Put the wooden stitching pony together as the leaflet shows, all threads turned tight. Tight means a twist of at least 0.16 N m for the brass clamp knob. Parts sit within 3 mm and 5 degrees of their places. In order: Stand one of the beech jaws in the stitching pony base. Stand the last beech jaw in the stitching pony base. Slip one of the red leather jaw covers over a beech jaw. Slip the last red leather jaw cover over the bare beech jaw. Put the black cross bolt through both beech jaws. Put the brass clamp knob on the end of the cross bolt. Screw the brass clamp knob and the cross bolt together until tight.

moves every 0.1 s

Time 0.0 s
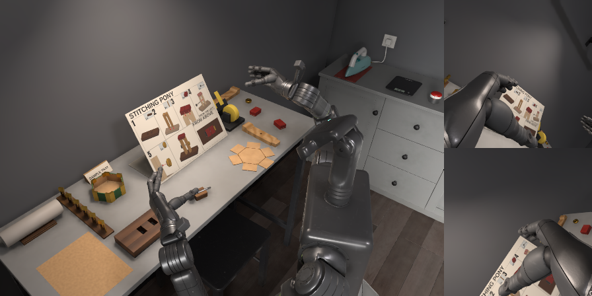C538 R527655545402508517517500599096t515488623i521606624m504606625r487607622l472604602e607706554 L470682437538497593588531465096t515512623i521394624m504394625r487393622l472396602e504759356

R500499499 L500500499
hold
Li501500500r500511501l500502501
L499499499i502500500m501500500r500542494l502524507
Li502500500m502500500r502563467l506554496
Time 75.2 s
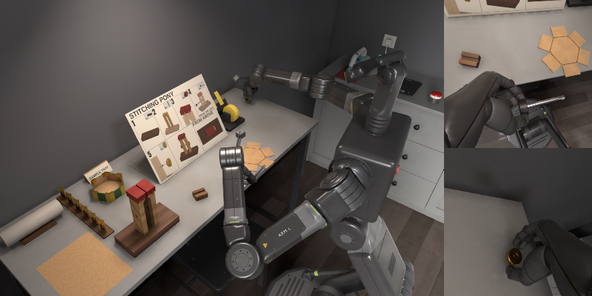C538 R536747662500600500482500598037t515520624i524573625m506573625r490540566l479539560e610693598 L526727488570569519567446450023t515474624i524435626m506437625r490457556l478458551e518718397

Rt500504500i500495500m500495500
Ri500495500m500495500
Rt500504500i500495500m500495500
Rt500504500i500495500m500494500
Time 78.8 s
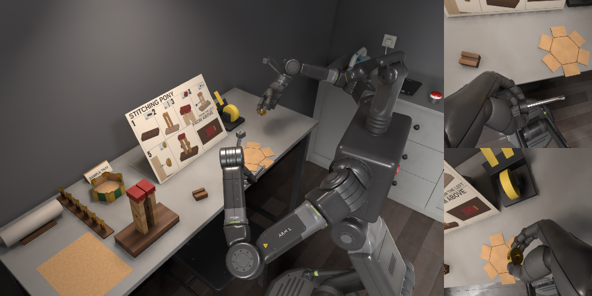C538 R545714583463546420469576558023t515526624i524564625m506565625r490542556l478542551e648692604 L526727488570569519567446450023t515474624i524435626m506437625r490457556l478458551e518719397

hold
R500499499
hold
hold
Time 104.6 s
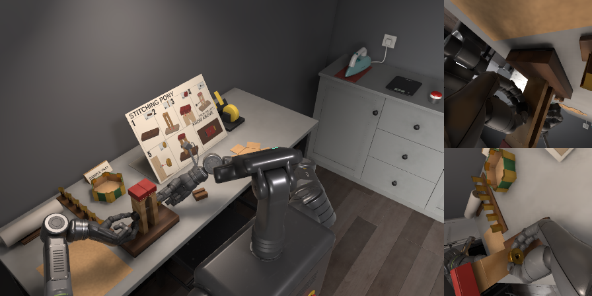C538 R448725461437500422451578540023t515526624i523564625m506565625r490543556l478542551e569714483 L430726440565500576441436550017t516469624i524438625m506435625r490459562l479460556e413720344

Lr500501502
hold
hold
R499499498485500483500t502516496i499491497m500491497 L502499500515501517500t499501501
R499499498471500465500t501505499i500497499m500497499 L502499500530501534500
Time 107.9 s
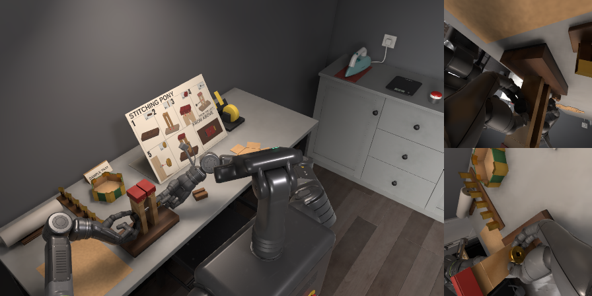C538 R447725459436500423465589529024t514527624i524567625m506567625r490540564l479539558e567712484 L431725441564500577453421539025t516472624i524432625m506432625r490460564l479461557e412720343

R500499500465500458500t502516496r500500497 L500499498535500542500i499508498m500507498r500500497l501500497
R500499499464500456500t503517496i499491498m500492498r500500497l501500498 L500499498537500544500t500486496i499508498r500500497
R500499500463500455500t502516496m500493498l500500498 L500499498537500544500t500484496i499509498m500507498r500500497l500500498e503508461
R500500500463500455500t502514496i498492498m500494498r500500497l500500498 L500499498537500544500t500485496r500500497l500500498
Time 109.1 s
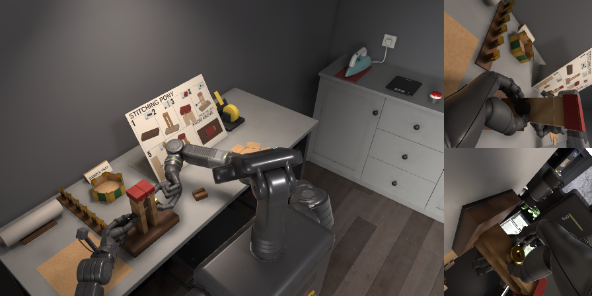C538 R446725459436500423570541441028t515525624i524569625m506569625r491540559l478539553e529707479 L431725440565500576562442447029t516474624i524431625m506431625r491460558l479461553e421732313

R502499500536500543500t499498500i500503501m500503500 L501498500464500458500t500502500i500497500m500497500
R502499500537500544500t500496500i500504500m500504500 L501499500463500456500t500503500i500497500m500497500
R502499500537500544500 L500498500462500455500t500503500r500500501
R502498499537500544500m500501500 L501498500462500455500t500503500r499500503l500500502
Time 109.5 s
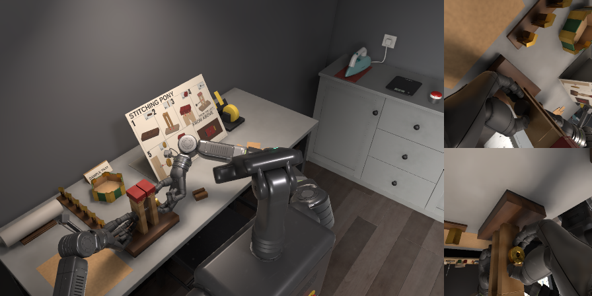C538 R447726459436500423526594478035t514522624i524572625m506573625r491540559l478539553e546706485 L431725440564500577511401490035t515477624i524428625m506428625r491460559l479461553e414725325

R501499499537500544500r500500502l500500502e545505503 L501498499463500456500r499500503l501501503
R501499498537500544500r500500504l501499503 L501499499463500456500r500500503l500500504
R502499499537500544500t501499500l501500504 L501499500463501456500r500500502l500500503
R502498498534500541500t501503500i500497500m500497500r499500505l500500505 L501499500466501459500t500497500i500503500m500503500r500499504l500500503
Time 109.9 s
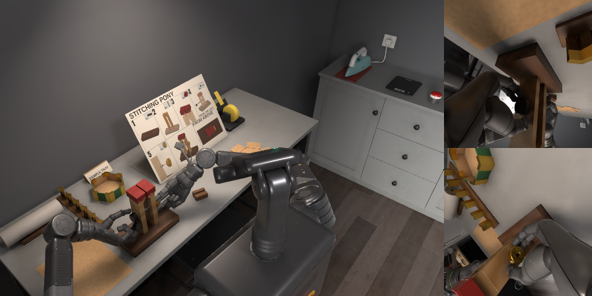C538 R447725459436500423466589529036t515521624i524573625m506572625r491540563l479539557e563710485 L431725440564500577453421540036t515479624i524428625m506428625r490460563l478461558e412721339

R501499499522501527500t501505500i500495500m500495500 L500499500478500474500t500495500i500505500m500505500
Rt500505500i500495500m500495500l500500502 Li500505500m500505500
Rt500504499i499498499m500498499 L500499499500500499500t500499500i500501500m500501500
R500499498497500496500t501512497i499494499m500494498r500500498l501500498 L500499498504500503500t500494499i499503499m500503499
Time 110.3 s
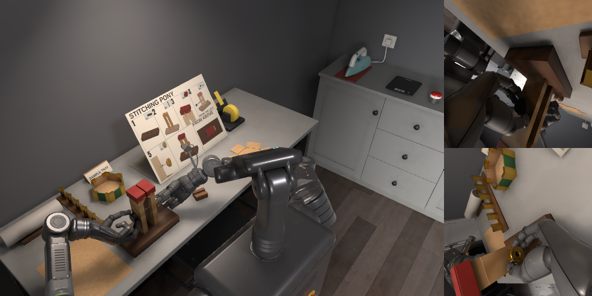C538 R447725459436500423452578540027t515526624i524568625m506568625r490540566l478539560e569713483 L431725440564500577442435549028t515475624i524431626m506432625r490459566l479461559e413720345

R500499499485500482500t501515496i499493498m500493497r500500497 L501499499515500517500t501484496i499508498m500507497r500500497l500499498
R500499499472500467500t501515496l501500497 L501499499528500533500t502478493i499512497m500510496l501500497
R500499499465500458500t502515496i499493498m500494498r500500497 L500499498535500543500t501481494i499511497r500500497l501499497e496503465
R499499499463500456500t503517495i499492498m500492497r500500497l501501497 L500499498537500544500i498512497m500510497r500500497l501499498
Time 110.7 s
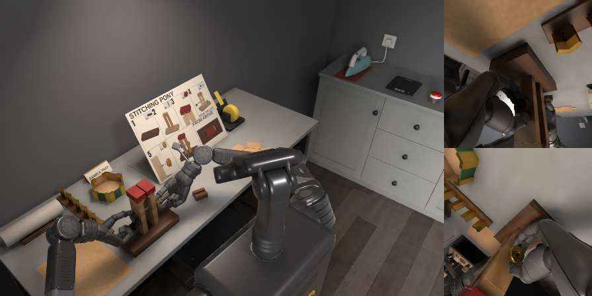C538 R447725459435500424493600505024t514527624i524567625m506567624r490540562l479539556e560709485 L431725440564500577479404518024t516472624i524432625m506433625r490459562l479460556e412721336

R499499499462499455500t503518495e454486502 L500499498537500545500t500483495i498511497m499509497l500500498
R500499499463499455500r500501497l500500498 L500499498537500544500t500484495i499510497r500500497l500500498
R500499500463499455500t504517496m499492498l500500498 L500499499537500544500t500485496i499509498m500507498l500500498
R500499500463500455500t504515496i499493498r500501497l500500498 L501500499537500544500t500487496i499508498r500499497l500499498
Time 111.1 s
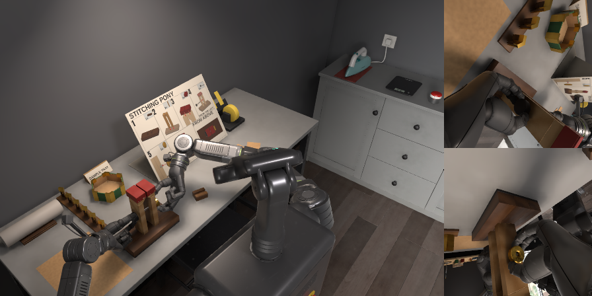C538 R446725459436500424551575457024t514528624i524567625m506567625r490541559l479540553e542705485 L431725440565500576539414467024t516472624i524433625m506433625r490459559l479460553e415726322

R500500499463500456500m500493498l500501498 L501500499537500544500t499487497m500506498l500499498
R501500499466499459500t503512497i499494499m500494498r500501498 L501499498535500541500t499488497i499507498m500506498r499499498l500499498e518516475
R501499499478499474500t502511497i499495499l500501499 L501499498523499527500t499489497
R501499499491500490500t502510498m500495499r500501499l500501499 L501499499m500505498r500499499l500499499
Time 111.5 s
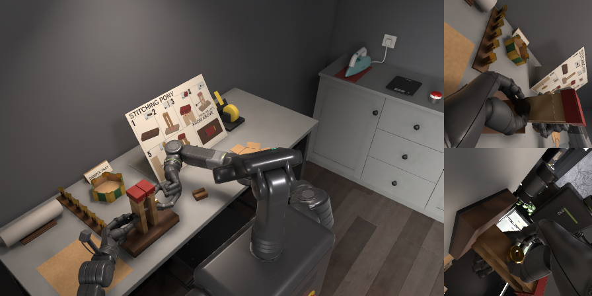C538 R446725459436500423575523438024t515528624i524567625m506567625r490542557l478541551e527707479 L431726440564500576570459441025t515473624i524433625m506433625r490458557l478459551e421733312

Rt501508498r500501499 Lt500489497
R502500500500500500500i499496499m500496499 Li499506499r500499499
Rt502507498 L501499500500500500500
hold
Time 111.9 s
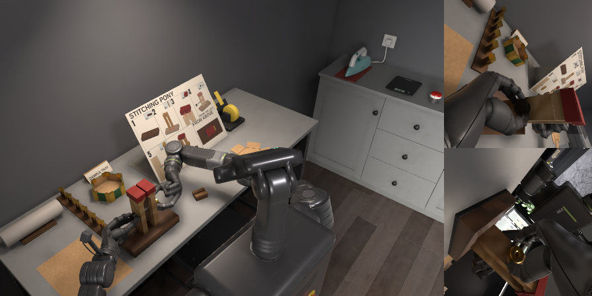C538 R446726459436500423575522438025t515527624i524567625m506567625r490543556l478542551e526707478 L431725440564500577570460441025t515473624i524433625m506433625r490457556l478458551e422733312

Rm500497499
Rt502509498m500496498
Rt502511498i499495499m500495498
R502500501
Rt502512497i499494498
Rt502511497
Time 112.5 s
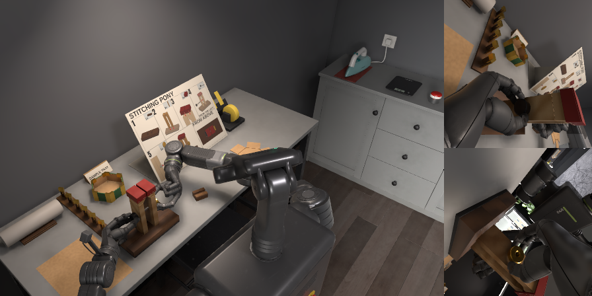C538 R446726459436500423575523438024t515527624i524567625m506567625r490543556l478542551e526707478 L431725440564500577570459441025t515473624i524433625m506433625r490457556l478458551e421733312

Rt502510498i499495499
Rt502509498i499496499
Rm500496499
Rt501505499i500498499m500498499 Lt500495499i499503499m500503499
Rt500501500i501500500m500499500 Lt500499500i500501500m500501500
R501499500508500510500t500499500i500501500m500501500 L500499499492500490500t500501500i500499500m500499500
R501499500522500526500t500499500i500502500m500502500 L500499500478500474500t500501500i500498500m500498500
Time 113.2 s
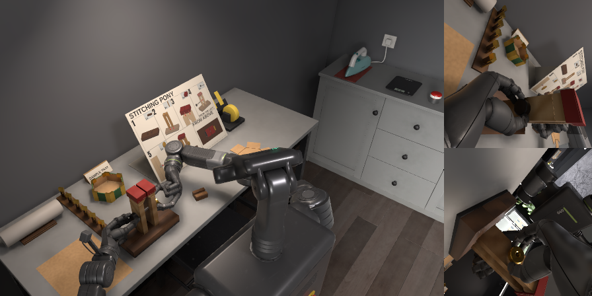C538 R446726459436500423574527438027t514526624i524568625m506568625r490543556l478542551e527707479 L431726440564500577568454443027t515475624i524432626m506433625r490457556l478458551e421733312

R501498499533500539500t501498500i500503500m500502500 L501498500467500461500t500502500i500497500m500497500e481482522
R502498500537500544500t500497500i500503500m500502500e545495516 L502497500463500457500t500502500i500497500m500497500
R502498500537500545500t500497500m500503500 L501498500463500456500t500503500i500497500m500497500
R502498499537500545500t500497500i500502500r500499502l500499502 L501498500463500456500r500502503l500501501
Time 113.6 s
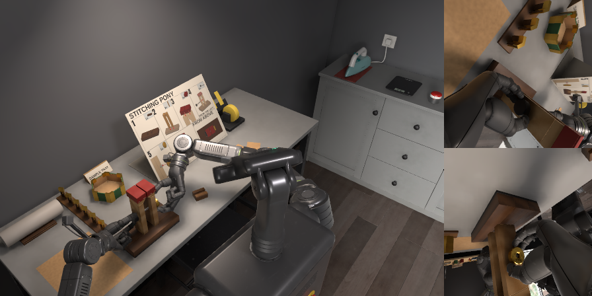C538 R447726459436500423539586467033t515523624i524571625m506571625r490543556l478542551e544706485 L431725440564500577526406478033t515477624i524429626m506429625r490457556l478458551e414726323

R502498499537500544500r500499504l500499503e546505504 L501499499463501456500m500498500r500502506l501502505
R502499498537500544500r500497505l501497504 L501498499463501456500r500502506l500502504
R501499499536500544500r500499506l501499505 L501499500463501456500t500501500r500500503l501502504
R501499498536500544500 L501500500463500456500m501500500r500500502l500501504
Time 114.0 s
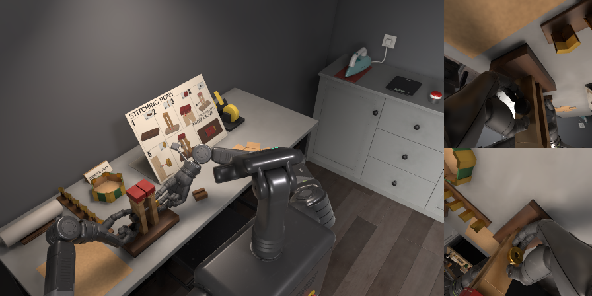C538 R447726459436500423479596517036t515521624i524572625m506573625r490540562l479539556e562709485 L431725440564500577466410529036t515479624i524428626m506427625r490460562l478461556e412721337

R501498499529501535500t500505500i499496500m500495500r500500504l500500504 L500499500471500466500t500496500i500506500m501505500r500500504l501500504
R502499499515501518500r500500503 L500499499485500482500
Rt500505500i500496500m500495500 Lt500496500m500505500
R500499499i500499500m500499499 Lt501500500m500501500
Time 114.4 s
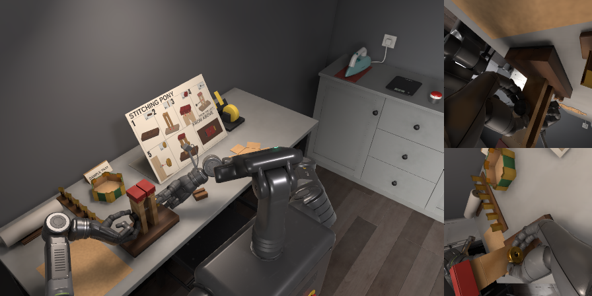C538 R447725459436500423452578540028t515525624i524569625m506568626r490540566l478539560e569713483 L431725440564500577441436550028t515475624i524432626m507432625r490460566l479461559e413720345

R499499499491500490500t501512497i499496499m500495498r500500498l501500498e492491505 L500499499509500510500t501493499i499504499m500503499r500500499l500500499
R499499499478500474500t502521493i499491497m500491496r500500497 L500499499522500526500t501486497i499507498m499506498r500500497l500500497
R500499500468500461500m500491497r500500497l501501497 L500499499533500539500t500488497
R500499499464500456500i499491498m499490497r500500497 L500499498537500544500t499488497i499507498m500506498r500500497l501500497
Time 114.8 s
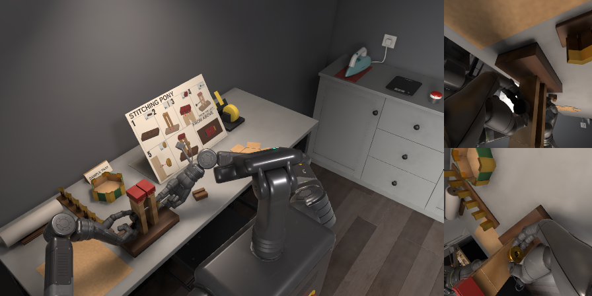C538 R447725459436500423478596518024t514527624i524567624m506567625r490540563l479539557e562709485 L431725441564500577465411529025t516473624i524434625m506433625r490460563l479461557e412721338

R500500499463500455500t503519495r500500497l501500498 L500499498537500545500t499487497i499509498m500507498r500500497
R500500500462500455500r500500497l500500498 L500499498537500545500t499486496r500500497l501499498
R500500500462500455500t504519495m500491497r500500497l500500498 L500499498537500544500r500500497l500500498
R500500500462499455500t504516496i499494499m501492498r500500497l500500498 L501500498537500544500t499488497i499507498l500500498e513515464
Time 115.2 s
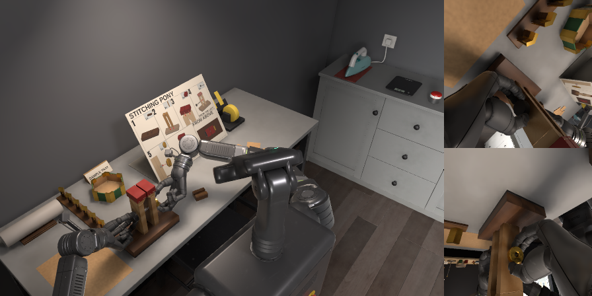C538 R447725460435500424538587467024t514527624i524566625m505567625r491540560l479540554e545706485 L431725440565500576525405479024t516473624i524434625m506433625r490460560l479460554e414726324

R500500499463499455500t504514497i499495499m501494498l500501498 L501499499537500544500t499490497i499506498m500505498r500499497l500500498
R500500499463500456500t504511497i499496499m500495498r499501498l500501498 L501500499537500544500t498492498i499505499m501504498l500499498
R501500499471500465500t502506499i499498499m500497499r500501500l500500499 L501500498530500535500t499496499i500502499m500502499r500500499l500500499
R501500499485500482500t499500500i500499500m500499500r500500501l500499501 L501500498516499518500t500499500i500500501m500500501r500501502l500500501
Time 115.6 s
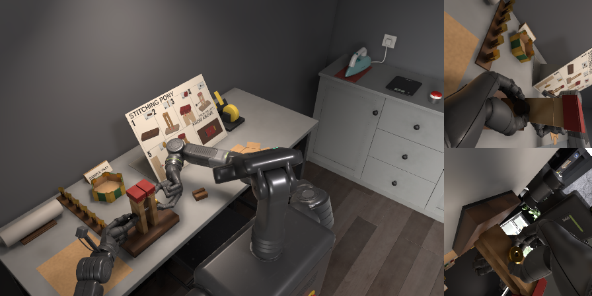C538 R447726459436500423573529438025t514527624i524567625m506568625r490541558l479540552e528707479 L431725440565500576568454443025t516474624i524434625m506433625r491459557l479460552e421732313

R501500500503500504500t499499500i500501500m500501500 L501499500497499496500t500501500i500499500m500499500
R501499500520500525500t500499500i500501500e522492512 L501499500479499474500t500501500i500499500m500499500r500500501e488489513
R502499500532500539500t500499500i500502500m500502500 L501499500467500461500t500502500i500498500m500498500
R502499499537500544500t500498500i500503500m500502500 L500499500463500456500t500502500i500497500m500497500
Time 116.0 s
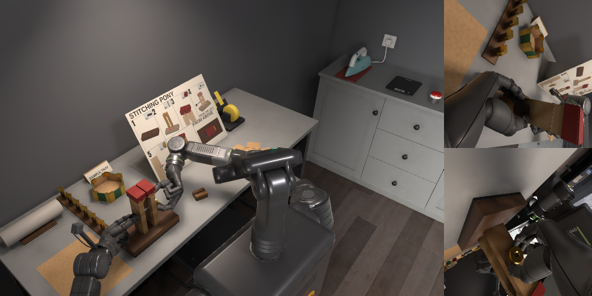C538 R446726459436500423562558447029t513525624i524569625m506569625r490540559l478539553e535705482 L431726440564500577553427456029t516476624i524432626m506431626r491460559l479460553e418729316

R502499499538500545500t500496500i500503500m500504500 L501498500463500456500t500503500i500496500m500496500
R502498499537500544500m500503500 L501498500463500456500t500502500i500496500r500500502l500500502
R502498500537500544500t501498500r500500502l501500502 L501498500462501456500r500500504
R501499499537500544500i500501500r500498503l501500504e544507501 L501499500463501456500r500501503
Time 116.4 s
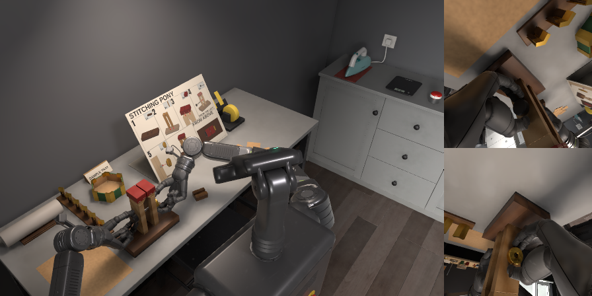C538 R447726459436500423511599491036t514521624i524572625m506573625r490540559l479539554e553707486 L431725440564500577496400503036t515478624i524428626m506427626r491460561l478460555e412723330

R501499499537500545500r500498503 L500499500463501456500i499499500r500500502l500500502
R501499498536500544500t501500500r500500502l500500503 L500499500464500456500r500500502
R502499498529500534500t501506500i500496500m500495500r500502504l500500503 L500499499471500466500t500496501i500506500m500506500r499499504l500501504
R501499498515501518500t501505500 L501500499485500482500
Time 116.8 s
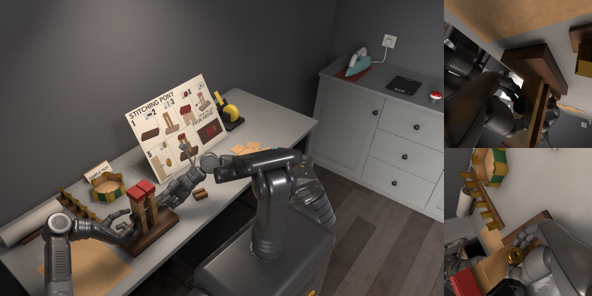C538 R447726459436500423455581537034t515522624i524571625m506572625r491540564l479539558e568712484 L431725440564500577445431547034t516478624i524428626m506429626r490460565l478460557e413720344

Rt500505500i500496500m500495500 Lt499495500
Rt500503499i500499500m500498499 Lt500496499i499503499m500502499r500500499
R500499499492500490500t501512497i499495499m500495498r499500498l500500498 L500498499509500510500t500497499r501500500l501500500
R500500500478500474500t502520494i499491497m500491496r499500497 L500499499522500526500r501500500
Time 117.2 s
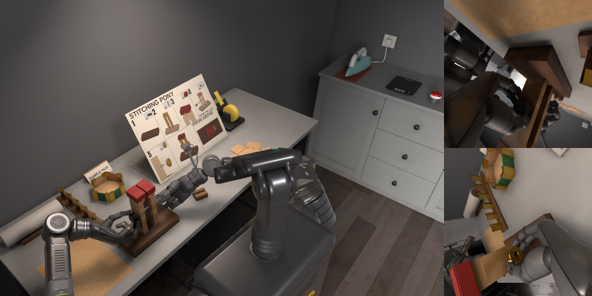C538 R447725459436500423455581537026t515527624i524568625m506568625r490541565l479539559e568712484 L431725441564500577444431547027t515474624i524432625m506433625r490460566l478461560e413721344

R500499500467500461500t502520494i499490497m500491497l501500497 L500499498532500539500
R500500499463500456500r500500497e460484506 L500500498536500544500t500494499i500503500m500503500r499500499l500500499
R500500499463499455500r500500497l501501498 L500499498537500544500t500489498i500505499m500505499r499500497l500500497
R500500499463499455500t504518495i498492498l500500498 L501499499537500544500t500485496i499507498m500507498e505510462
